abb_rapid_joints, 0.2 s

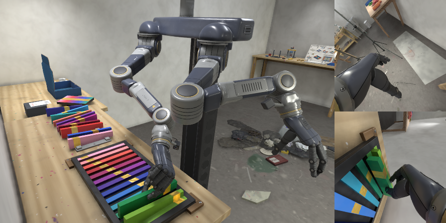R joints -35 68 -93 49 16 -40 16, 462 341 915, 74 0 -67, 0 100 0, 2, tips 15 35 124, 16 59 125, 6 45 63, -10 43 56, -22 42 50. L joints 32 73 92 121 -42 -84 -64, 91 571 999, 4 -4 -100, -4 -100 4, 96, tips 15 12 123, 21 -106 124, 4 -106 125, -13 -107 122, -28 -104 102. Torso joints 637. Base. Camera 730 743 1371, -59 -71 -38, -78 62 3
T_ROB_R: MoveAbsJ [-35.2,68.3,-93.3,48.6,16.2,-40.1,15.6], vmax, fine, tool0;
T_ROB_R: g_MoveTo 2.3;
T_ROB_R: Set_thumb [15.1,34.9,124.1];
T_ROB_R: Set_index [16.0,59.0,125.2];
T_ROB_R: Set_middle [6.4,45.5,62.8];
T_ROB_R: Set_ring [-10.0,43.3,55.7];
T_ROB_R: Set_little [-21.9,41.9,50.5];
T_ROB_L: MoveAbsJ [31.9,72.6,92.2,121.2,-41.9,-83.6,-63.5], vmax, fine, tool0;
T_ROB_L: g_MoveTo 96.0;
T_ROB_L: Set_thumb [15.0,12.0,123.1];
T_ROB_L: Set_index [21.1,-105.7,124.2];
T_ROB_L: Set_middle [4.0,-106.2,125.3];
T_ROB_L: Set_ring [-12.6,-106.9,121.6];
T_ROB_L: Set_little [-28.2,-104.4,102.2];
Set_torso [636.8];
Set_base [0.0,0.0,0.0];

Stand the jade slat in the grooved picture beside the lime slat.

T_ROB_R: MoveAbsJ [-34.4,67.5,-93.0,49.5,13.9,-39.4,17.7], vmax, fine, tool0;
T_ROB_R: g_MoveTo 0.0;
T_ROB_R: Set_thumb [16.5,45.1,120.9];
T_ROB_R: Set_index [17.5,48.9,122.0];
T_ROB_R: Set_middle [6.4,45.5,62.7];
T_ROB_R: Set_ring [-10.1,43.5,55.6];
T_ROB_R: Set_little [-21.6,41.9,50.4];
